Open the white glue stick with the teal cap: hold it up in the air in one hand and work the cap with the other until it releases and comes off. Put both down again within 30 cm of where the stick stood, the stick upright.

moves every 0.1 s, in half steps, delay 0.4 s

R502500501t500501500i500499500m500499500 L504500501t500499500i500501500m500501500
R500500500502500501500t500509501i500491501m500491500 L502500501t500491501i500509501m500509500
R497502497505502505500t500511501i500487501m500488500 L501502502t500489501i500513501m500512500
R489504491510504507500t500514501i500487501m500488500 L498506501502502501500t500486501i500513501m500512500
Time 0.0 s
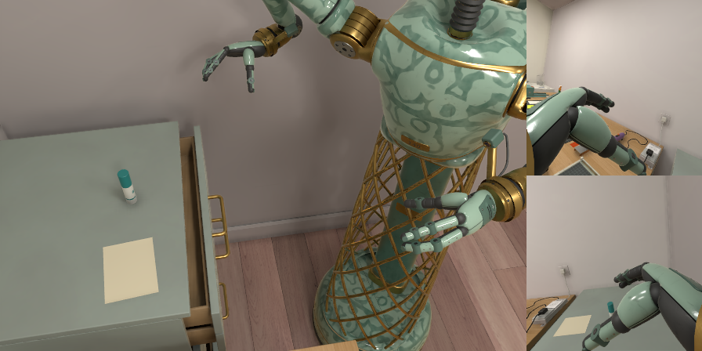C548 R482661457475547415404474514081t513490603i518589604m503590605e499602474 L551639348408537514528535589080t513510603i518411604m503411605e649616355

R477508486518506512500t500512500i500490500m500488500 L494510502504502501500t500489500i500510500m500512500
R468512482525510516500t500505500i500498500m500499500 L492514502504502501500t500495500i500502500m500501500
R461514480528512519500t501515499i500491499m500495499 L488518503504504501500t501485499i500509499m500505499
R458516476528514517500t500503500i500499500m500499500 L485522504507504502500t500496500i500501500m500501500
R453518474527516515500t500513499i500492500m500494500e494502479 L481524505509506502500t500487499i500508500m500507500
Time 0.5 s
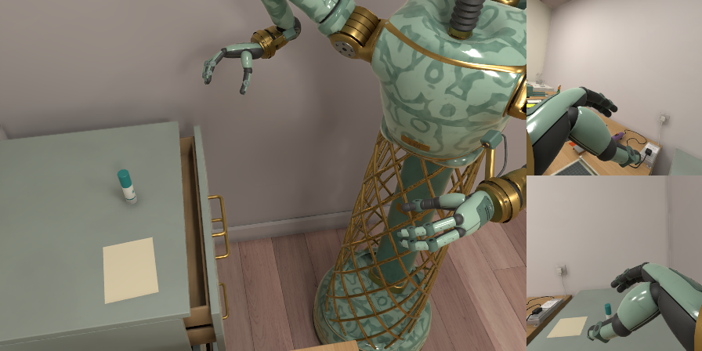C548 R479662456471551419406469514061t513503605i518575606m503577605e499602473 L551640348408537515529534590060t513497605i518425606m503423605e649616355

R446520471525520516500t500495500i500502500m500498500e487510475 L479528506511506501500t499505500i500498500m500502500
R441524469525522516500t500495500 L476532504511506503500m500501500
R434526464524524510500 L474534505511506503500t500507500
R425528463519528503500 L475534507511506501500
R418530460516530498500 L475532507511508501500
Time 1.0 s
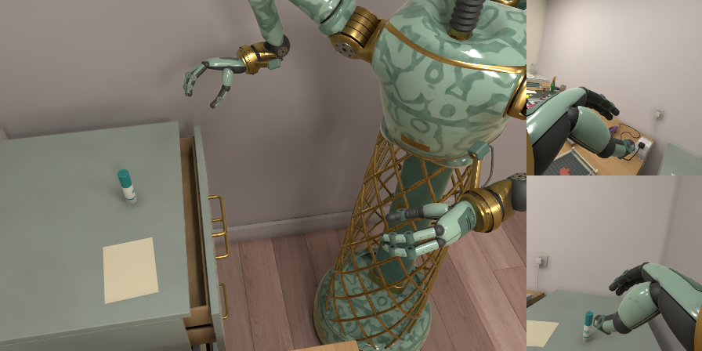C548 R464667449451564441415450516040t513516604i518567606m503570605e498601468 L545646350409534522532527591040t513484604i518433606m504431605e641618351

R416530459512530490500 L476532504511508503500
R421528462505530482500 L476534504511506503500
R426526466500528477500 L475532507511506501500
R434524471497522474500 L477530506511506501500
R441524475494520471500 L479528506509506502500
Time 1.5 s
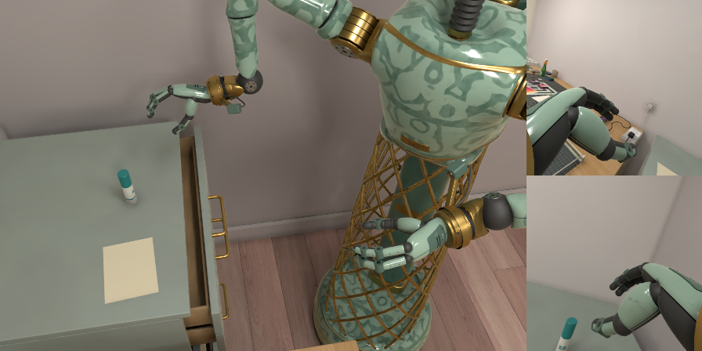C548 R442676438439572467421445527049t513509604i518570605m503570605e494608463 L537656351410530531538518591048t513491604i518430605m504430605e632624347

R451528480492518471500 L483526505509506502500
R461532486491516469500 L485522504509504502500
R475534490491512469500 L488518503507502502500
R489534497491510474500 L491514505504504501500
R499528502492508479500 L495510504
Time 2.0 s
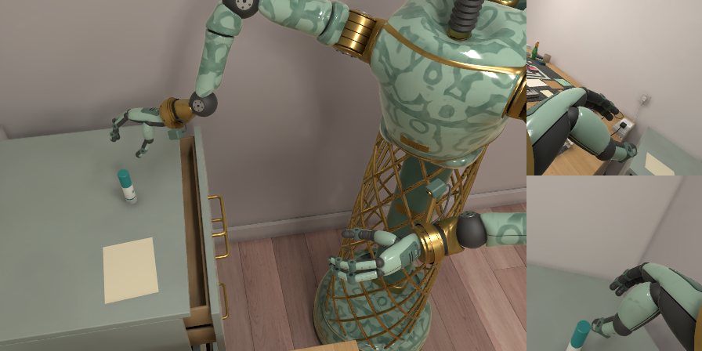C548 R425685430453585477417467546049t513509604i518570605m503570605e492613452 L530664353411525539543510590048t513491604i518430605m504430605e624630345

R503518503496504487500 L499506502
R505510503498502492500 L502502501502500501500
L502500501
L502500501500500500500
hold
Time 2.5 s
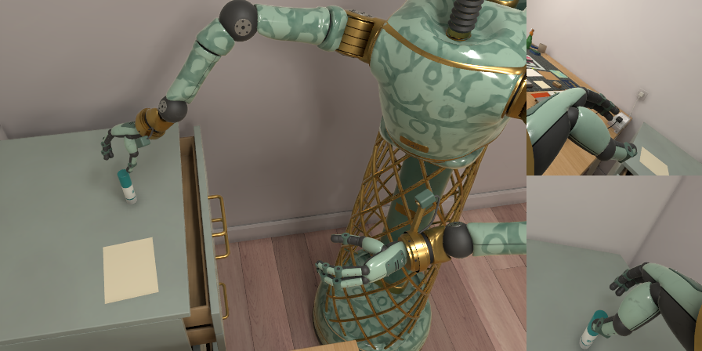C548 R421693429471592474417489554049t513509604i518570605m503570605e491618446 L527667353412523542545507589048t513491604i518430605m504430605e621633345

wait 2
R507498502 L504498501
R511498503 L506498500
R512498505
hold
L505500503
R507498502
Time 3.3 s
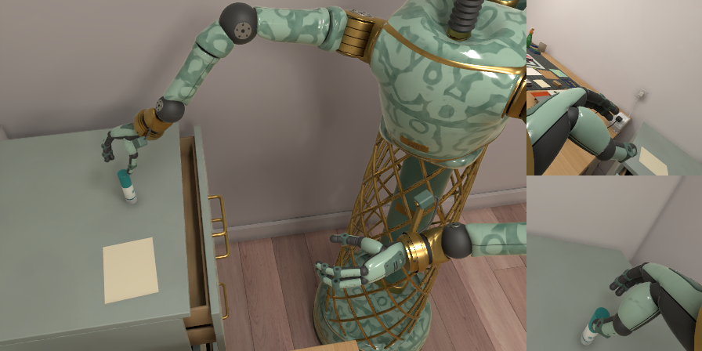C548 R421694429473593473417491555049t513509604i518570605m503570605e491619445 L527667353412522542545507589048t513491604i518430605m504430605e621633345

hold
R507504502t500505500i500495500m500495500 Lt500496500i500502500m500501500
R504516501 L502500501t500492500i500505500m500502500
R504530501t500505500i500495500m500495500 L501502502t500499500i500502500m500501500
R504540501t500504500i500495500m500495500 L496504501
R504542501t500504500i500495500m500495500 L494508502
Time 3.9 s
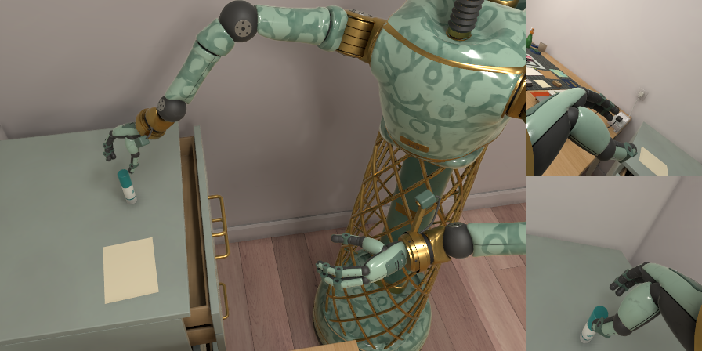C548 R422694429473593473417491555049t513509604i518570605m503570605e491618446 L527668353412522542545507589048t513491604i518430605m504430605e621633345

R504534501t500504500i500495500m500496500 L495510504i500499500
R504520501t500504500i500495500m500496500 L493510504502502501500
R507506502t500504500i500495500m500496500 L491512505
Rt500504500i500495500m500496500 L489516505
Rt500504500i500495500m500496500 L487520506502500499500
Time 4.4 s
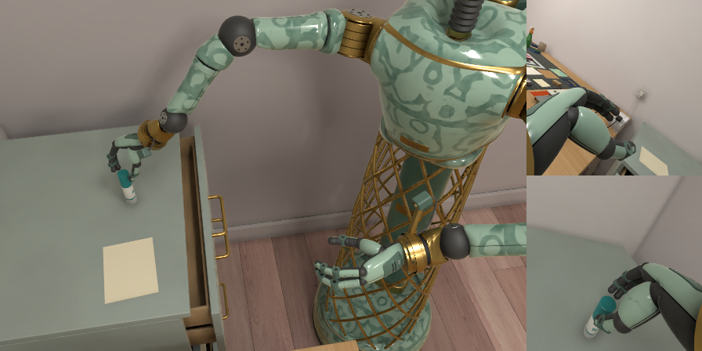C548 R421702429473593473417492555035t513515604i518563605m504562605e490626444 L526669353412522543545507589044t513489604i518432605m504431605e620634345

Rt500504500i500495500m500496500 L483522505
Rt499505500i500495500m500496500 L481522505502502501500
Rt499500500i500500499m500495500 L481524507502502501500
Rt500503499i500497499m500499500 L481526507502502501500
R507494502t501509498i500494498m500499499 L481524505
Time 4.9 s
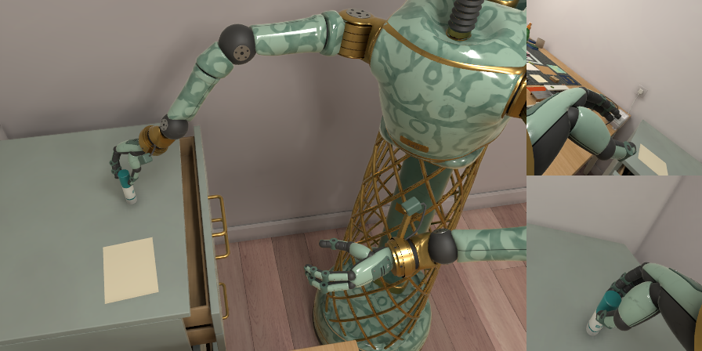C548 R421705429473593473417491555023t513521605i518555605m504557605e490628443 L522673355413521544546505589045t513490604i518432605m504431605e616638346

R507484502500498500500t501512497i500493498m500499499 L481524505502502499500
R509468502500496500500 L481524505504502499500
R510446499500492500500i499493498m500497499 L481524507
R524436489501486502500 L481524507502500501500
R551440465501482502500t501511497i499492498m500496498 L481524507502500501500
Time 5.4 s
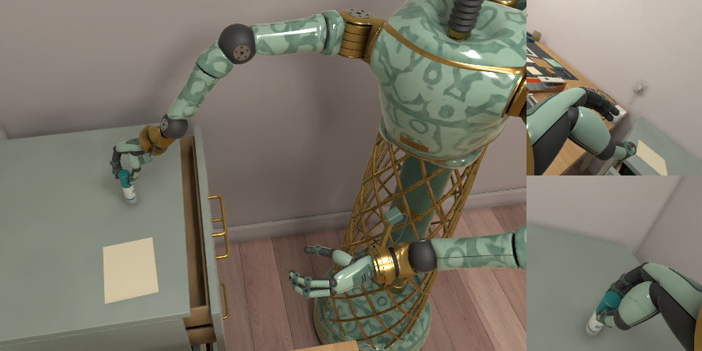C548 R421704429473593473417492554019t513522605i518553605m503554605e490627443 L515680356413520546547504588045t513490604i518432605m504431605e608645348

R570454445500482500500t501513497i499491498 L481522507502502501500
R580472436500482500500t501514496i499490497m500496498 L479520508502502501500
R585486431500480500500 L478518510
R585490431499480498500i500490497 L477514513502500499500
R583490431499480498500 L475510513
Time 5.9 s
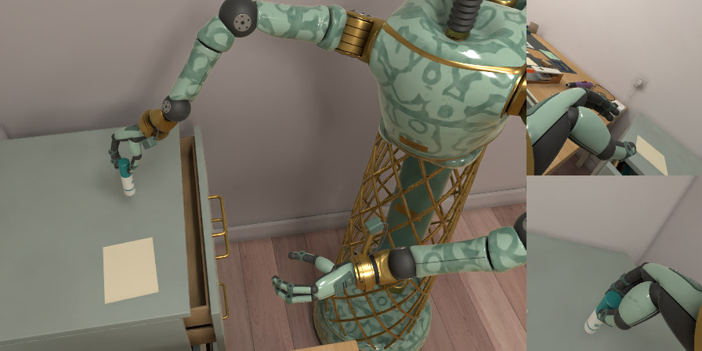C548 R428691423476592470411491544018t513523604i518553605m503554605e493611447 L509687358414518548549501587045t513490604i518432605m504431605e601651352

R583490431500480500500 L477508515
R585490431500480500500 L481506516
R585488431499480498500e520492461 L483504515
R585488431499480498500 L485502513
R583490431499480498500 L489500511
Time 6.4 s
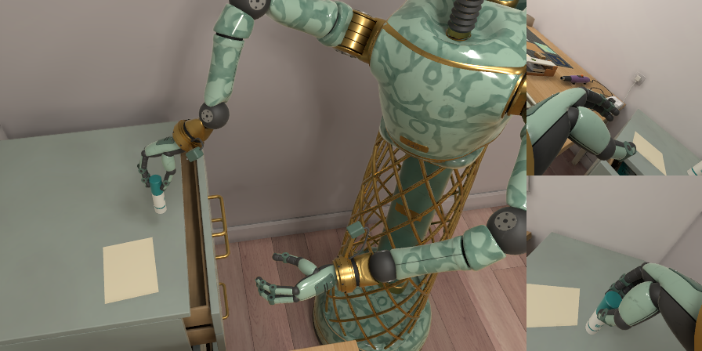C548 R449686404482592467404491527018t513523604i518553606m503554605e498604441 L501692360414517549550500587045t513490604i518432605m504431605e594655357

R582490429499480498500 L491500511
R583488431500480500500 L494500508
R579488434500482500500 L496500507
R576490437499482498500 L496500507
R562492447498484499500 L496500507
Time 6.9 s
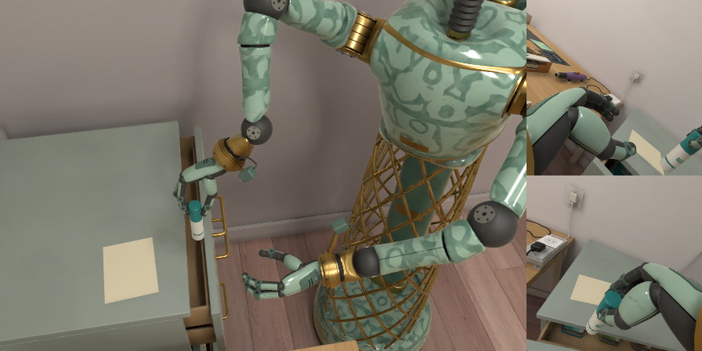C548 R469684387488593464401491511018t513523604i518553606m503554605e504601432 L496693363414517549550500587045t513490604i518432605m504431605e590656360

R542494465498490501500 L496498509
R526496482500494500500 L498498507
L500498506
hold
hold
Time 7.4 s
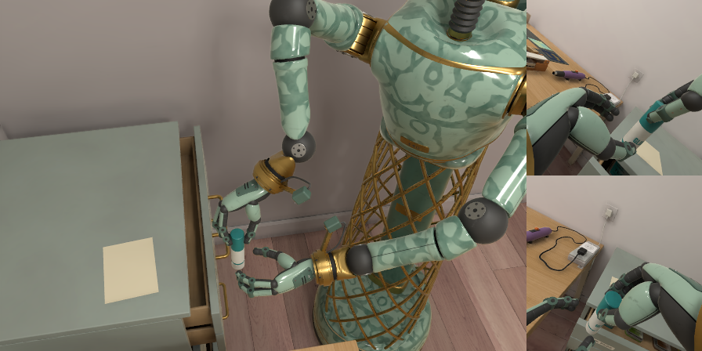C548 R489681369494593463401491495018t513523604i518553606m503554605e514600421 L494693365414517549550500587045t513490604i518432605m504431605e587657363

hold
hold
hold
hold
R500500500 L505496503
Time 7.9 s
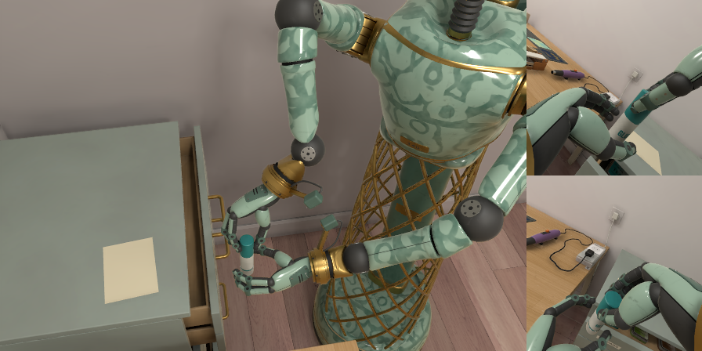C548 R492681367495593463401491492018t513523604i518553606m503554605e515600420 L493694365414517549549500587045t513490604i518432605m504431605e587658364

L505494505
hold
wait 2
Rt503516495i499488496m501495499 L505500503499500502500t500495500i500505500m500505500
Rt503520494i499486495m501494498 L505500503495500504500
Rt503520493 L505500503495500504500t500495500i500505500m500505500
